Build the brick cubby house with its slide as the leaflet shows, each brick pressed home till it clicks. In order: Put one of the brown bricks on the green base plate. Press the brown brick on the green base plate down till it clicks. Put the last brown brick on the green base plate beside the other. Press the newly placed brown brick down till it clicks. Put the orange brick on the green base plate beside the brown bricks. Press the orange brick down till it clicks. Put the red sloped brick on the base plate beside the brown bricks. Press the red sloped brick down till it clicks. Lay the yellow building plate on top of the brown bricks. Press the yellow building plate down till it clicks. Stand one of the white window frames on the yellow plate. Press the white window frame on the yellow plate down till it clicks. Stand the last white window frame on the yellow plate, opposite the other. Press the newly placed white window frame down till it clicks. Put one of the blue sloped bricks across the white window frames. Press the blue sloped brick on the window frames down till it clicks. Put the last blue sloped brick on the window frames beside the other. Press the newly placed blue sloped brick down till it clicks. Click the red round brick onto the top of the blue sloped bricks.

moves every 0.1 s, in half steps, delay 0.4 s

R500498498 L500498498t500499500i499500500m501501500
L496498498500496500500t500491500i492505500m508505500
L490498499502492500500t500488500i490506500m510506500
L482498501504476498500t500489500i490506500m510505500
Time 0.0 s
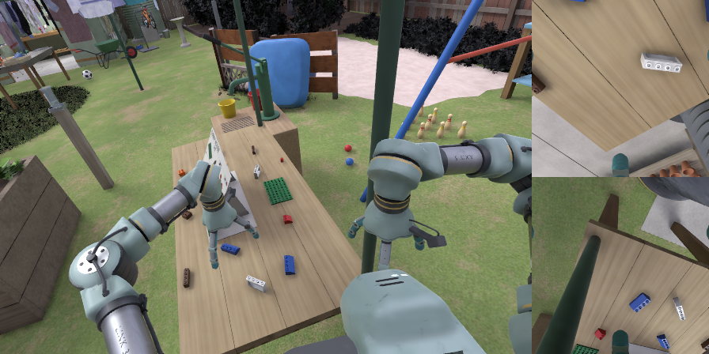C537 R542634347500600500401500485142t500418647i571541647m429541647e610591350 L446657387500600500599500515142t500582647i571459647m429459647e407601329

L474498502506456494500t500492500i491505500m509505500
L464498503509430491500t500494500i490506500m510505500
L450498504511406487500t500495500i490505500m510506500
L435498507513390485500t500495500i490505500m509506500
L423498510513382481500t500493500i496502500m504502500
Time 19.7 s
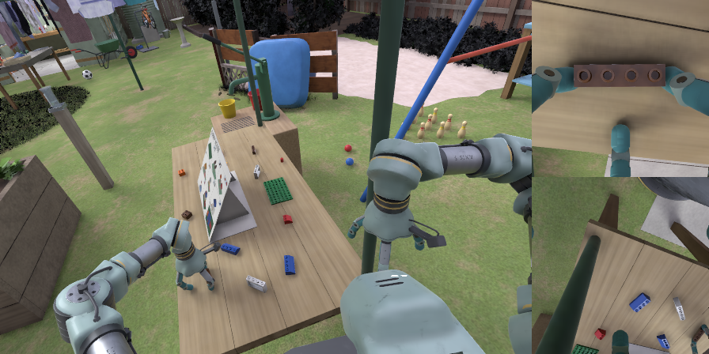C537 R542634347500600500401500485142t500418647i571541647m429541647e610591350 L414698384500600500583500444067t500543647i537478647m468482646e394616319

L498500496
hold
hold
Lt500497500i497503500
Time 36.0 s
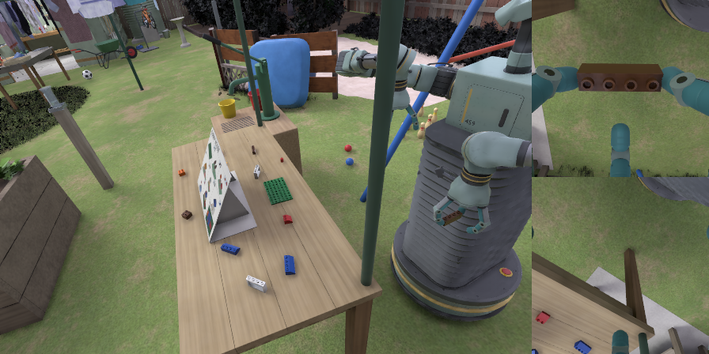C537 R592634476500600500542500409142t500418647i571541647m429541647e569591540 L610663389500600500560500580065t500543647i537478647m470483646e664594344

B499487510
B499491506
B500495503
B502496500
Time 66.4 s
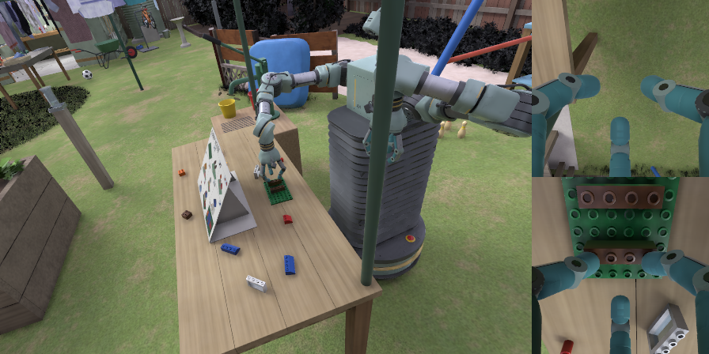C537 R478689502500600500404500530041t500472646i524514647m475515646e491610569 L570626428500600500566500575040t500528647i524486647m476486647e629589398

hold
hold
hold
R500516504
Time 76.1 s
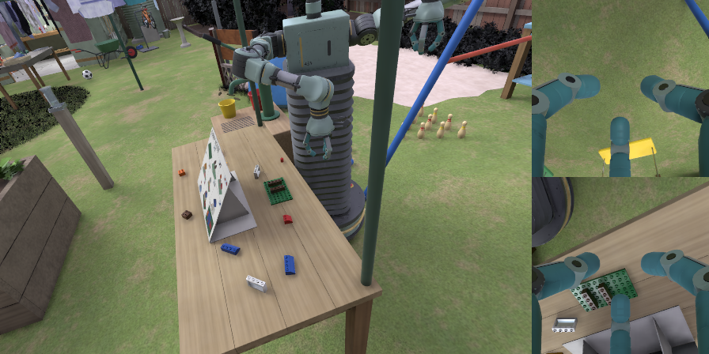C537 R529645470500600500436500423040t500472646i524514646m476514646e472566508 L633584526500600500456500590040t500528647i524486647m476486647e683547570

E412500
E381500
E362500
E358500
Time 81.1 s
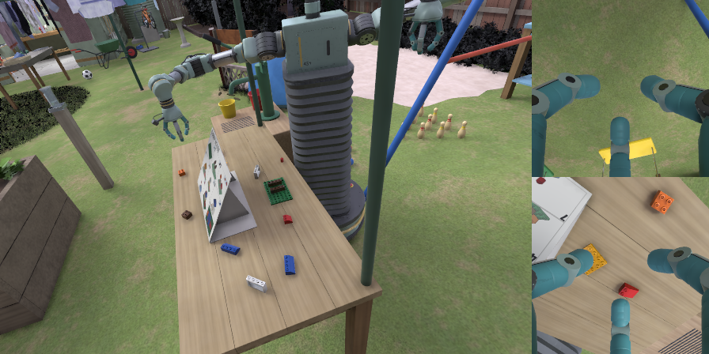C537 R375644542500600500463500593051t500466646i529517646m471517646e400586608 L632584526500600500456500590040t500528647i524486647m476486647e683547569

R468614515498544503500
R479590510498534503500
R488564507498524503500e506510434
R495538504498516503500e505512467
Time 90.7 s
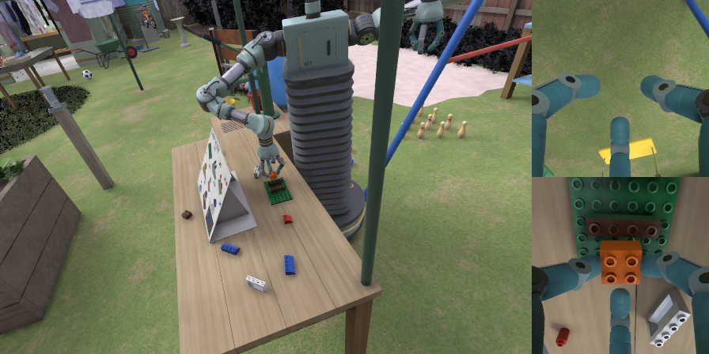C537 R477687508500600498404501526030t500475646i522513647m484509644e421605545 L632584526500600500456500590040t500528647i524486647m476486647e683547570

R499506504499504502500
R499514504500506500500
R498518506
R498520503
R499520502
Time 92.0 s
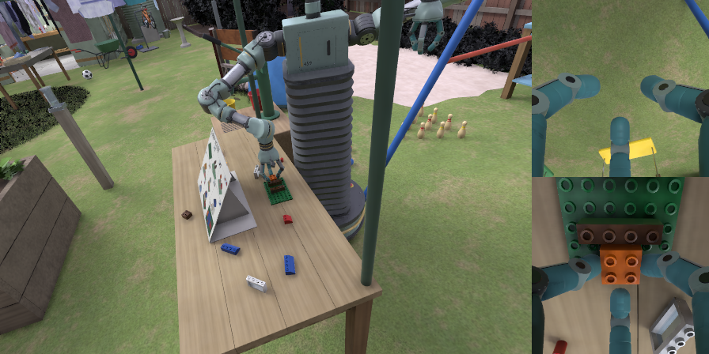C537 R477693508500600498404501529030t500475646i522513647m484509644e422608546 L632584526500600500456500590040t500528647i524486647m476486647e683547570

hold
Rt500503499i498496498
Rt500501500i499499500
Rt500499500i501500500m499500500
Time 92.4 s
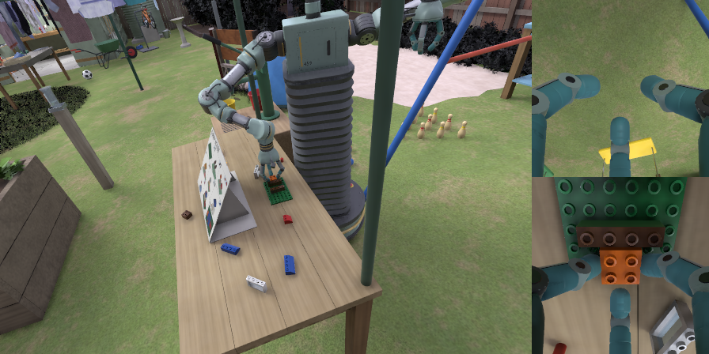C537 R477693508500600498404501529030t500475646i522513647m484509644e422608546 L633584526500600500456500590040t500528647i524486647m476486647e683547570

R499498502t500498500i502501500m498501500
Rt500497500i503502500m496502500
Rt500496500i504502500m496503500
hold
Rm495503501
R501496503m495503502
R501488503m495503502
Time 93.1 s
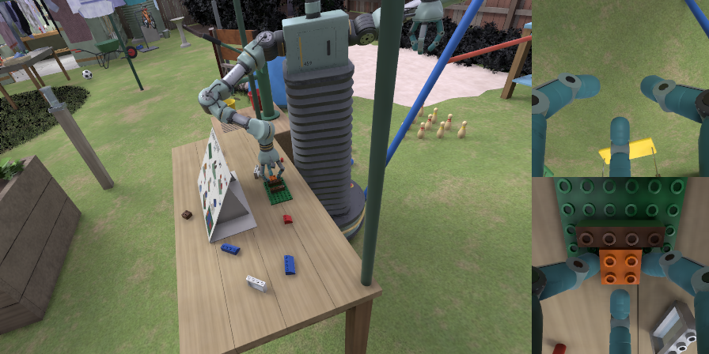C537 R477694508500600498404501529035t500473646i524514647m482510644e422608546 L632584526500600500456500590040t500528647i524486647m476486647e683547570

R501480503502500501500
R499474502
R498470503503500499500
R498472503503500499500
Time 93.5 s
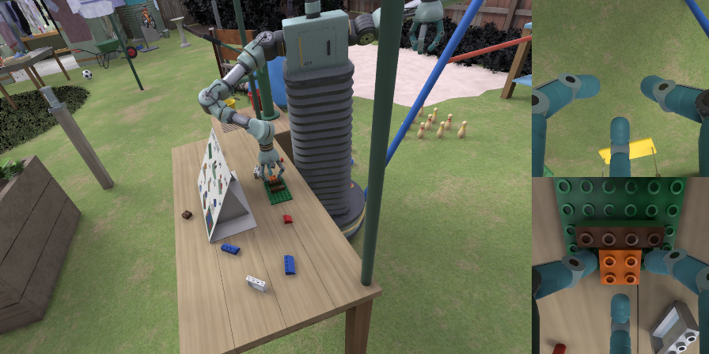C537 R477694508500600498404501529043t500470646i527516647m477513645e422608546 L632584526500600500456500590040t500528647i524486647m476486647e683547570

R499478504
R501484503
hold
hold
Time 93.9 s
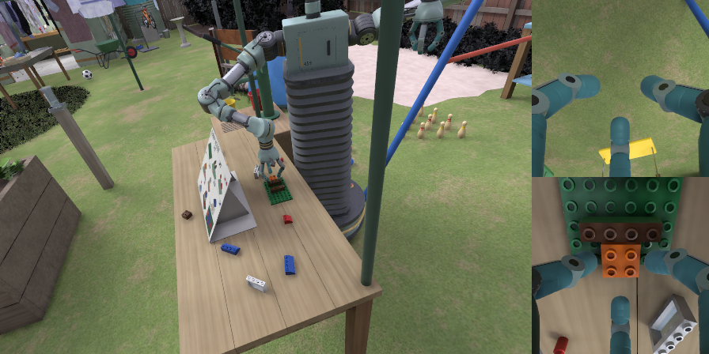C537 R477691508500600499404500529045t500470646i527516647m474515646e422607546 L632584526500600500456500590040t500528647i524486647m476486647e683547570

hold
hold
R501498498t500504500i496498500m503498500
R502498494t500505500i496497500m504498500
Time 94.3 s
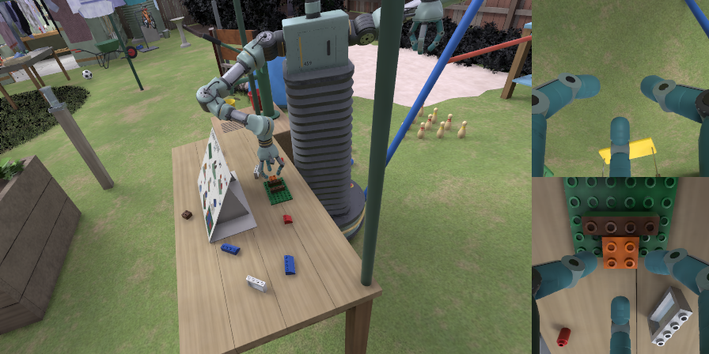C537 R477688509500600500404500529045t500470646i527516647m474515646e421605545 L632584526500600500456500590040t500528647i524486647m476486647e683547570

R502498489i496497500m504498500
R502498489t500505500i496497500m504498500
R502498489t500505500i495497500m504498500
R502498489t500505500i495498500m504498500
R502498489t500505500i495498500m504498500
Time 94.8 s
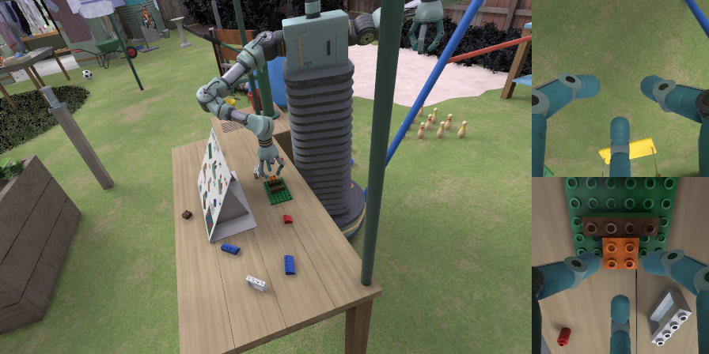C537 R477688508500600500404500529040t500473646i524514647m476514646e422605545 L632584526500600500456500590040t500528647i524486647m476486647e683547570

R502498489t500504500i495497500m504498500
Rt500505500i495497500m504497500
Rt500505500i495497500m504497500
Rt500505500i495497500m504497500
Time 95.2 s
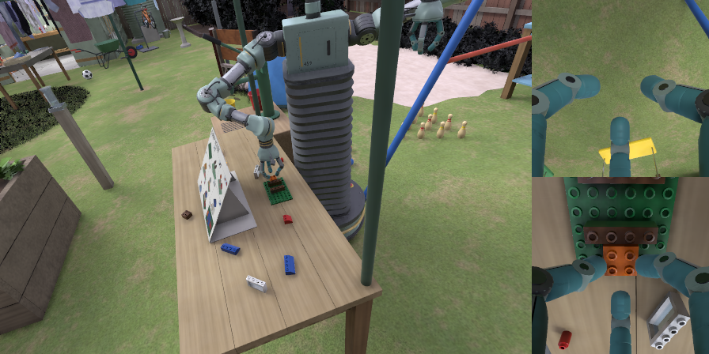C537 R477688506500600500404500529028t500479646i519511647m480512646e423605544 L632584526500600500456500590040t500528647i524486647m476486647e683547570

Rt500505500i495497500m504498500
Rt500505500i495497499m504498500
Rt500505500i495497499m504498500
R499504502t500505500i495497500m504497500
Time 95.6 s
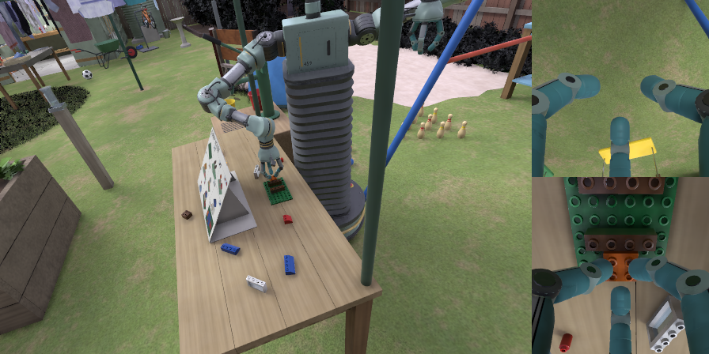C537 R478688505500600500404500529016t500485646i514508647m485509646e423605543 L632584526500600500456500590040t500528647i524486647m476486647e683547570

R499508502t500505500m504497500
R499514502i496498500m505497500
R499516502m505497500
R501518503i496497498m503499498
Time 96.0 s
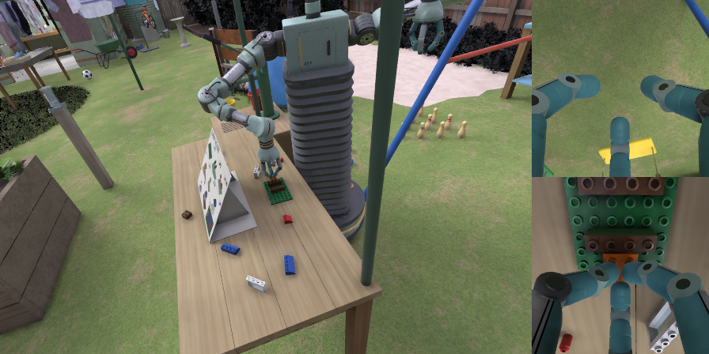C537 R478688505500600500404500529004t500491647i508505646m489506647e423605543 L632584526500600500456500590040t500528647i524486647m476486647e683547570

R499522504t500504498
R499524504m502499498
R499528504
hold
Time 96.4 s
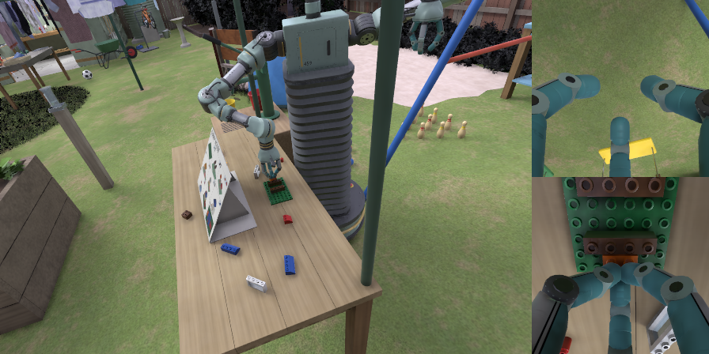C537 R478689504500600500404500529000t500493648i506504648m493504648e424606543 L633584526500600500456500590040t500528647i524486647m476486647e683547570

hold
hold
hold
R497522508
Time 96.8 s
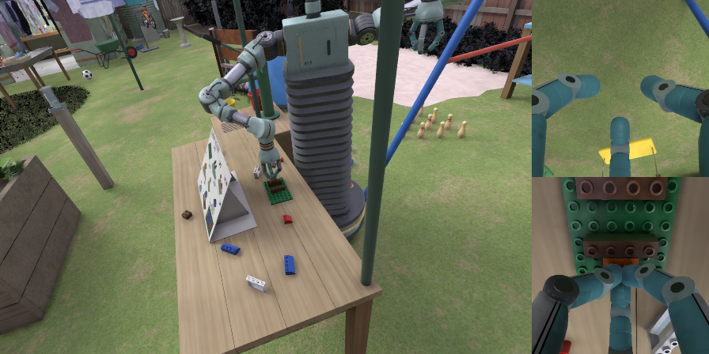C537 R478690504500600499404500529000t500495647i505505647m492505647e424607543 L633584526500600500456500590040t500528647i524486647m476486647e683547570

R498516506
R497512505
R498506503
R498502503
R499496502
R501492503
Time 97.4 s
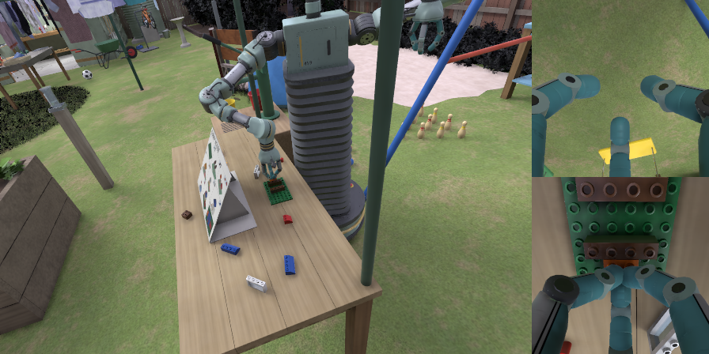C537 R478690504500600499404500529000t500495646i504506646m492505647e424607543 L633584526500600500456500590040t500528647i524486647m476486647e683547569

R499488502
R499482502
R499480502
R501482503
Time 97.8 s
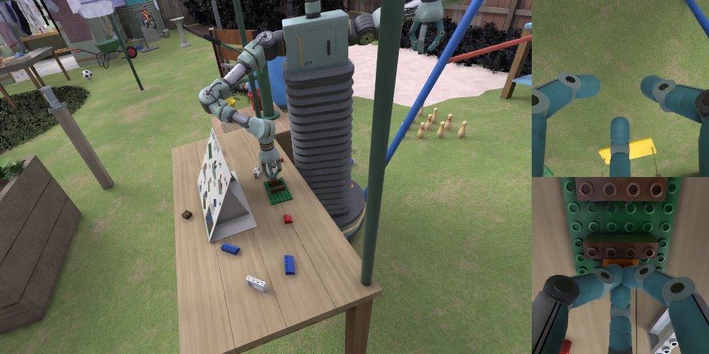C537 R478690504500600500404500529000t500494647i504506647m491505647e424607543 L633584526500600500456500590040t500528647i524486647m476486647e683547570

hold
hold
hold
R499498502
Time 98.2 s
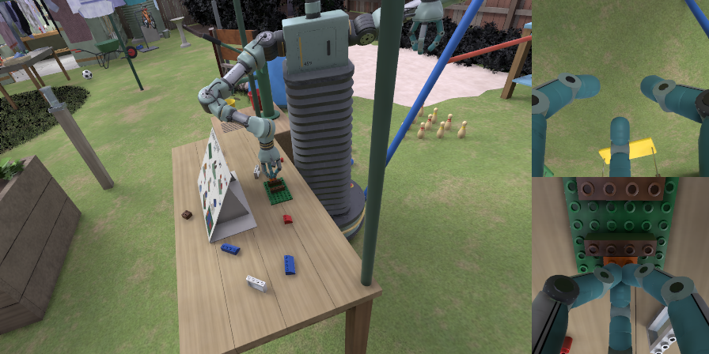C537 R478688504500600500404500529000t500494647i506505648m492505647e424606543 L632584526500600500456500590040t500528647i524486647m476486647e683547570

hold
R498496503
R496490509t500496500i503500499m498502500
R489482519t500487500i515507500m487508500
R477476545t500476500i521510499m480511499
R462470571500498500500t500482499i520511500m482510500
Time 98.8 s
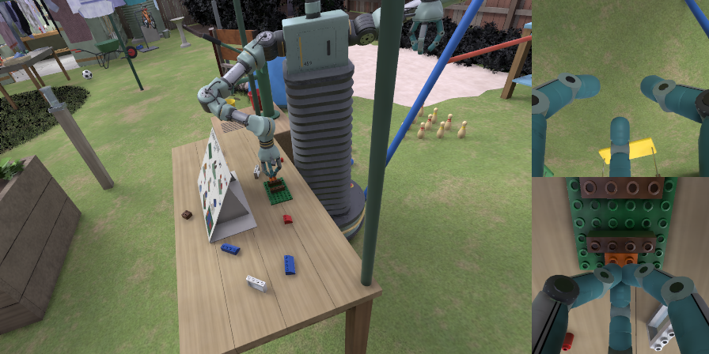C537 R478687504500600500404500529000t500494647i506505648m492505647e423605543 L632584526500600500456500590040t500528647i524486647m476486647e683547570

R442470603500496500500t500485499
R428470628i506504500m495503500
R418474643500494500500t500496500
R412476648500494500500
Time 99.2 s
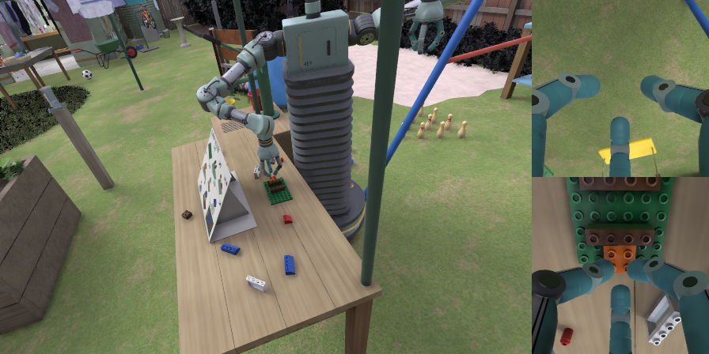C537 R477685506500600500404500529024t500481648i517510647m482511647e422604544 L633584526500600500456500590040t500528647i524486647m476486647e683547570

R407480647500492500500
R401484646
R396490642502494501500
R390494638503494499500
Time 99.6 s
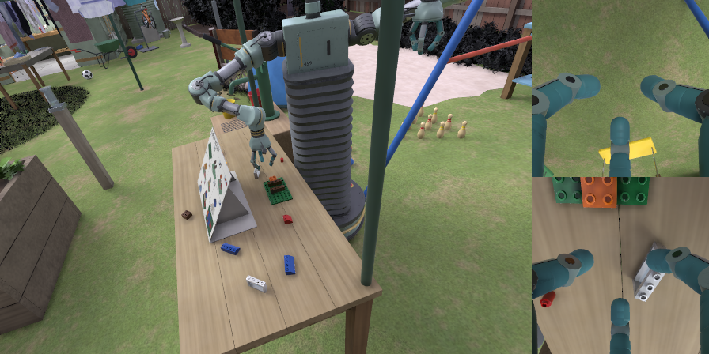C537 R467681522500600499404500527051t500466647i529517647m471517647e411599558 L632584526500600500456500590040t500528647i524486647m476486647e683547570

R384498632503494499500
R377502624500494500500
R368508616500494500500
R362512607500492500500e510420603
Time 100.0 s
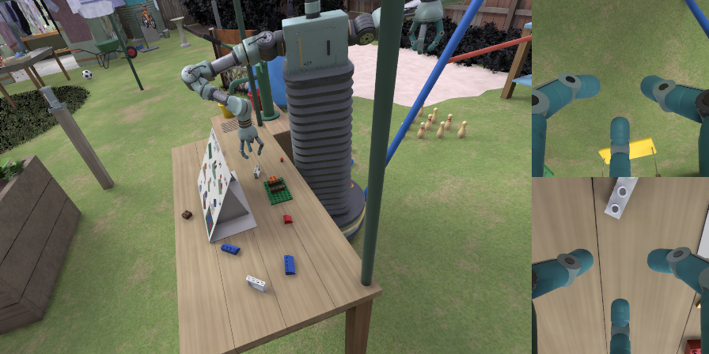C537 R453679544500600499403500524052t500466647i529517647m471517647e402589581 L632584526500600500456500590040t500528647i524486647m476486647e683547570

R357516601
R358516595500494500500
R371514591499494502500
R388510584
